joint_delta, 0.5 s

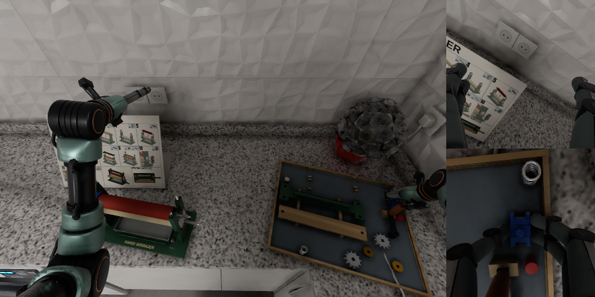R joints 20 45 47 46 -63 78, 495 -652 33, 26 -9 -96, -32 -95 0, 23, tips 0 -21 145, 12 20 146, -12 19 147. L joints 22 11 122 4 -83 126, 633 286 385, 87 7 -49, 29 -87 40, 126, tips 0 75 145, 12 -74 147, -12 -74 147. Torso joints 898. Base. Head 0 49. Camera 132 -1 757, 66 0 -75, 0 -100 0

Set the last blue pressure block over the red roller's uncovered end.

R485513536508482520482t500521491i500484494m500483493 L500500501500500500500 B500500500 E499500
